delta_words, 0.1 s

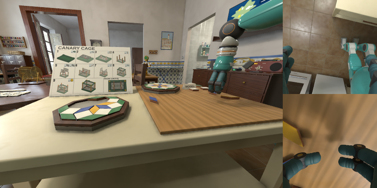R 324 113 419, -2 100 0, -78 -1 -63, 27, tips 0 -23 130, 12 21 131, -12 21 131. L -401 -113 -21, 1 100 0, 95 -1 32, 126, tips 0 75 145, 12 -74 147, -12 -74 147. Base. Head -19 16. Camera 156, 0 27 96, 100 0 0

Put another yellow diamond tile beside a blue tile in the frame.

R right 42 down 1 away 12 ccw 4 close 1t500500499i500500500m500500500 L right 0 B500500500 E501500
